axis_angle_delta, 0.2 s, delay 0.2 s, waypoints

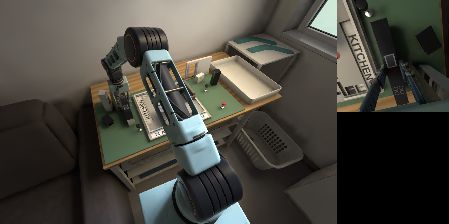R 628 140 73, 1 0 -100, -5 100 0, 38. Base. Camera -9 108 731, 58 -22 -78, -36 -93 0

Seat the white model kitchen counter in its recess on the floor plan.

position: 0.0 0.1 2.2; rotation: -0.12 0.30 -0.95 0.7; gripper: 0.0
